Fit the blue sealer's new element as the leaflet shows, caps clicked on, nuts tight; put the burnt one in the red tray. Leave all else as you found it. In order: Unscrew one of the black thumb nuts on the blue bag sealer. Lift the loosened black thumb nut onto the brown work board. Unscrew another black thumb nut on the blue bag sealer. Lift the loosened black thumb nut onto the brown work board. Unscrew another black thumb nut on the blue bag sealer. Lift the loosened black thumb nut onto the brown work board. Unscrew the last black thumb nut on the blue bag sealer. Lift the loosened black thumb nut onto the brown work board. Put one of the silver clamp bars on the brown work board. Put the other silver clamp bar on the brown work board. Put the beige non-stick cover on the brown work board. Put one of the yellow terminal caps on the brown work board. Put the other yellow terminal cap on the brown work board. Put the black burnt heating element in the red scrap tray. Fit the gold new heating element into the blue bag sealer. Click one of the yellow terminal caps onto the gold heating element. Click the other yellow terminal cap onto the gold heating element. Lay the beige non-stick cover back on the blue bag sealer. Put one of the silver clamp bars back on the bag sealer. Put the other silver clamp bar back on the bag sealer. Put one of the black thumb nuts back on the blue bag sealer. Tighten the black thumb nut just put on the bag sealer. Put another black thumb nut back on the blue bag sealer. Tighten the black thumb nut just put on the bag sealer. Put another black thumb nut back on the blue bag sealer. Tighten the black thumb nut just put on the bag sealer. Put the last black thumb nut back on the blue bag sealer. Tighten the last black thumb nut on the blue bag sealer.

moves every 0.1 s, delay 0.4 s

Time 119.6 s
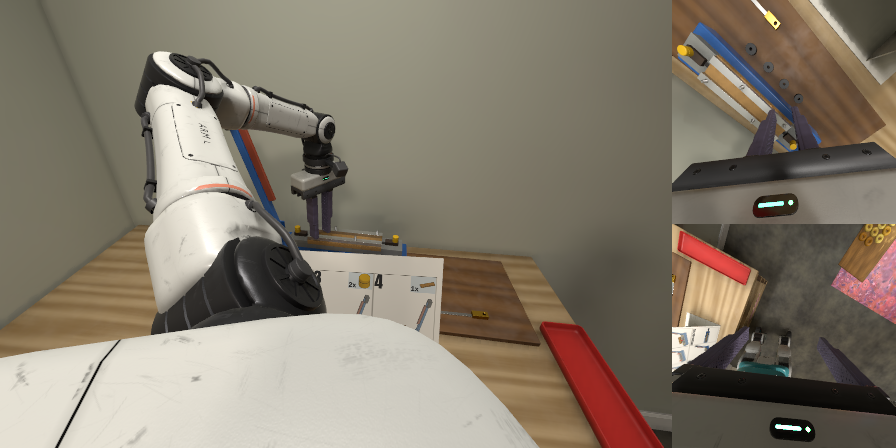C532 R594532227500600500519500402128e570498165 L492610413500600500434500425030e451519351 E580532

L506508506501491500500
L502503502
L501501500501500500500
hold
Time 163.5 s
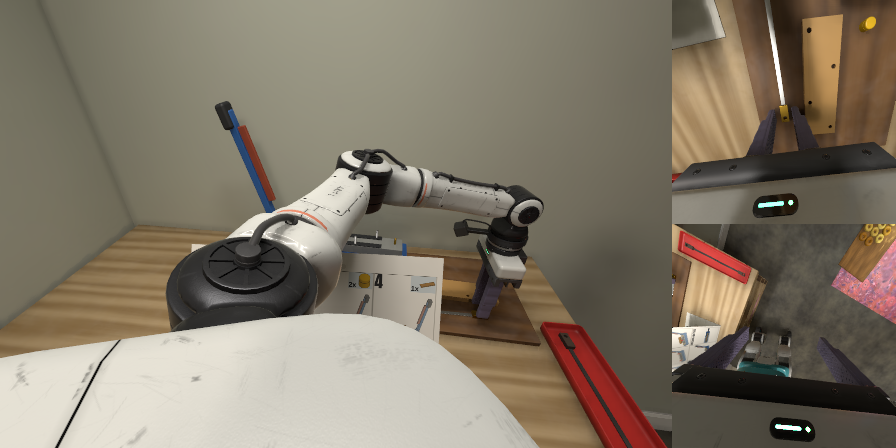C532 R594532227500600500519500402128e570498165 L582636370500600500513500599030e510552359 E580532

L500500500500500500470
hold
hold
hold
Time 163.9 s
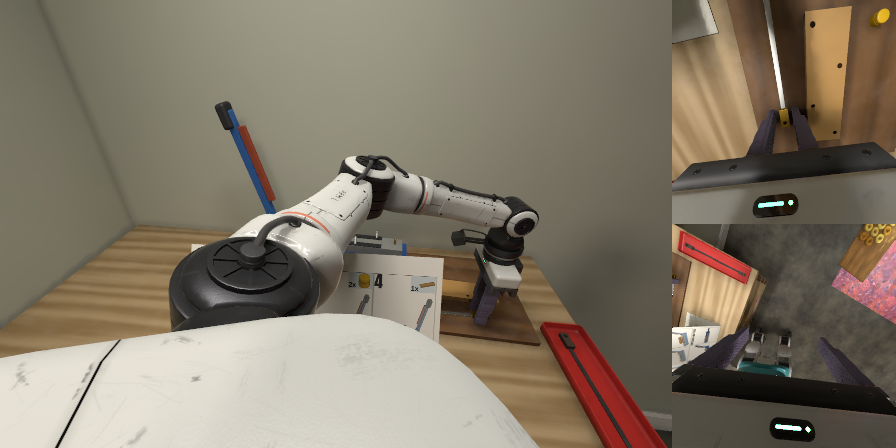C532 R594532227500600500519500402128e570498165 L582641370500600500513500599030e510553359 E580532

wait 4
L500489501
L497476503e495490503
L487467512500501501500e487484506
L476465522
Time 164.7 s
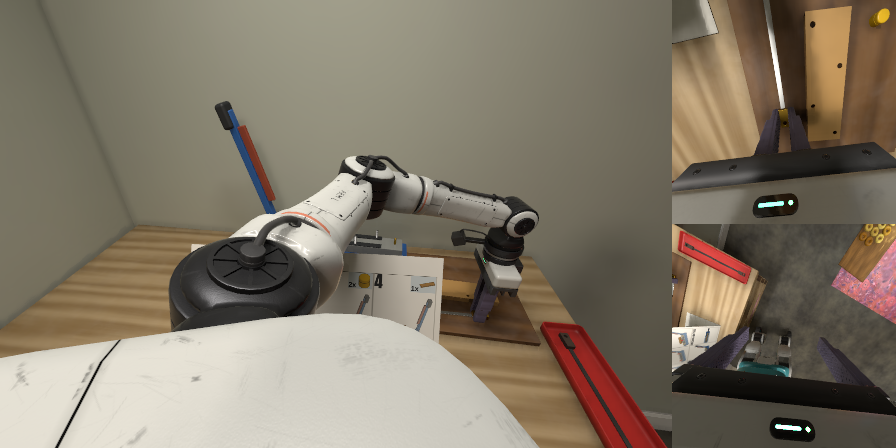C532 R594532227500600500519500402128e570498165 L582641370500600500513500599016e510553359 E580532

L467471531
L462477537500501500500
L460481539
L460481539500501501500
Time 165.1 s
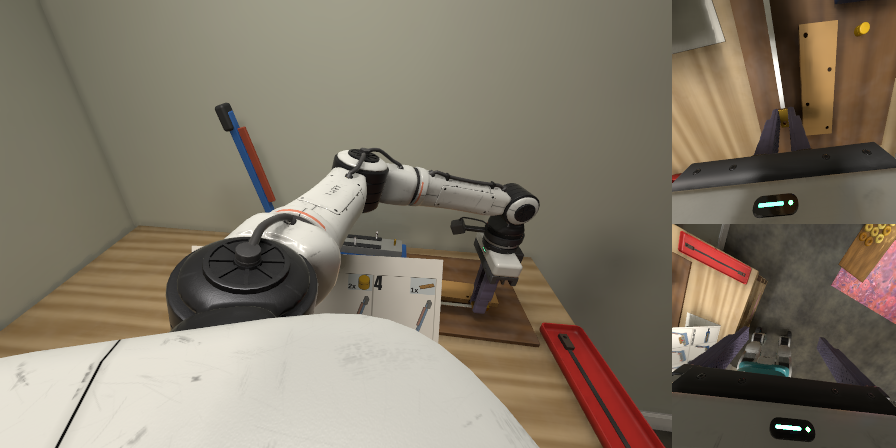C532 R594532227500600500519500402128e570498165 L580632373500600501514499599016e507549360 E580532

L459481539
L459482539500501501500
L460482538
L463483536
